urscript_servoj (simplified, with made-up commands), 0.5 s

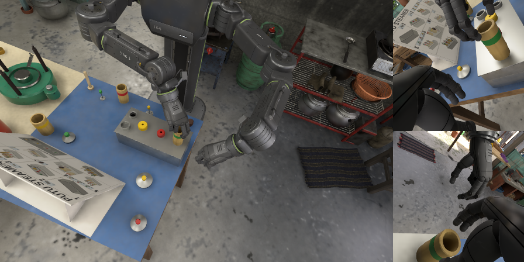R joints 95 -2 -91 71 78 -55 28, 543 191 175, 1 3 -100, 63 77 3, 48, tips 12 9 105, 20 70 106, 5 70 106, -8 34 54, -18 33 49. L joints 93 52 -92 63 122 -71 -60, 605 320 152, 0 0 -100, -42 91 0, 32, tips 13 -17 105, 20 -62 105, 5 -62 105, -8 -34 56, -18 -33 50. Torso joints 637. Base. Camera 929 285 805, -53 -5 -84, -30 94 14
right: servoj([1.6601, -0.0366, -1.5816, 1.2439, 1.3697, -0.9622, 0.4917])
right: rq_move(103)
right: set_thumb([0.012, 0.009, 0.105])
right: set_index([0.020, 0.070, 0.106])
right: set_middle([0.005, 0.070, 0.106])
right: set_ring([-0.008, 0.034, 0.054])
right: set_little([-0.018, 0.033, 0.049])
left: servoj([1.6179, 0.9124, -1.6021, 1.0958, 2.1364, -1.2309, -1.0499])
left: rq_move(153)
left: set_thumb([0.013, -0.017, 0.105])
left: set_index([0.020, -0.062, 0.105])
left: set_middle([0.005, -0.062, 0.105])
left: set_ring([-0.008, -0.034, 0.056])
left: set_little([-0.018, -0.033, 0.050])
set_torso([0.637])
set_base([0.000, 0.000, 0.0000])

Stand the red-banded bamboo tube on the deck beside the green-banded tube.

right: servoj([1.7047, 0.2730, -1.5127, 1.6197, 1.4959, -1.0167, 0.3439])
right: rq_move(86)
right: set_thumb([0.012, 0.006, 0.105])
right: set_index([0.020, 0.071, 0.106])
right: set_middle([0.005, 0.072, 0.106])
right: set_ring([-0.008, 0.034, 0.055])
right: set_little([-0.017, 0.033, 0.049])
left: servoj([1.6202, 0.9119, -1.6018, 1.0949, 2.1363, -1.2332, -1.0487])
set_torso([0.636])
set_base([0.000, 0.000, -0.0003])
